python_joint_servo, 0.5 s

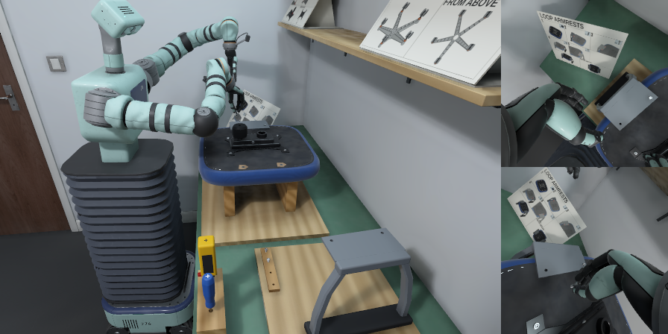R joints 82 23 -51 101 90 -104 77, 449 89 356, 0 -1 -100, 75 66 0, 5, tips 12 30 104, 20 47 105, 5 46 105. L joints 97 84 -67 102 -108 124 -85, 440 270 452, 6 -68 -73, 7 -73 68, 52, tips 12 -7 104, 18 -72 105, 3 -71 105. Torso joints 298. Base. Camera 472 -1149 767, 3 88 -48, 100 -3 0
right.servo_j([1.435, 0.409, -0.886, 1.765, 1.563, -1.814, 1.337])
right.gripper.move(0.005)
right.move_thumb(0.012, 0.030, 0.104)
right.move_index(0.020, 0.047, 0.105)
right.move_middle(0.005, 0.046, 0.105)
left.servo_j([1.687, 1.473, -1.161, 1.784, -1.893, 2.160, -1.476])
left.gripper.move(0.052)
left.move_thumb(0.012, -0.007, 0.104)
left.move_index(0.018, -0.072, 0.105)
left.move_middle(0.003, -0.071, 0.105)
torso.move(0.298)
base.move(0.000, 0.000, 0.000)

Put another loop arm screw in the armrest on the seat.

right.servo_j([1.329, 0.230, -0.921, 1.607, 1.409, -1.609, 0.976])
right.gripper.move(0.003)
right.move_thumb(0.013, 0.031, 0.104)
left.servo_j([1.688, 1.472, -1.161, 1.784, -1.893, 2.161, -1.475])
